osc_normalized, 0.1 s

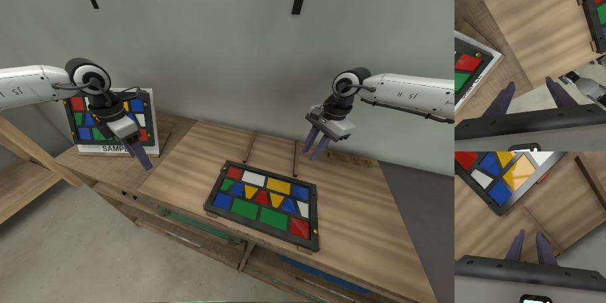R 536 -306 90, 0 1 -100, 94 34 1, 30. L 481 286 123, 0 0 -100, -65 -76 0, 82. Base. Head 0 46. Camera 151 0 500, 70 0 -72, 0 -100 0

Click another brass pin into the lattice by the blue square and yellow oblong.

[0.016, -0.157, 0.001, 0.000, 0.000, 0.000, 0.52, 0.000, 0.000, 0.000, 0.000, 0.000, 0.000, -0.28, 0.000, 0.000, 0.000, 0.000, 0.000]
